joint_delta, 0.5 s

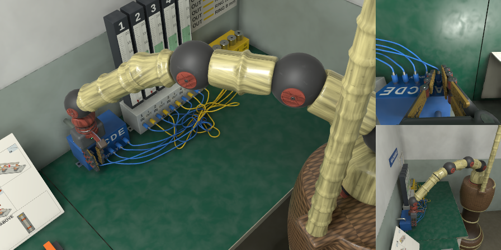R joints -50 68 14 45 -1 50 27, 558 617 59, 4 3 -100, -39 92 1, 18. Torso joints 330. Base. Camera -396 584 1186, 64 -20 -74, -36 -93 -6

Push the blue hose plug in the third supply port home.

R512436515549498498492500 B500500500
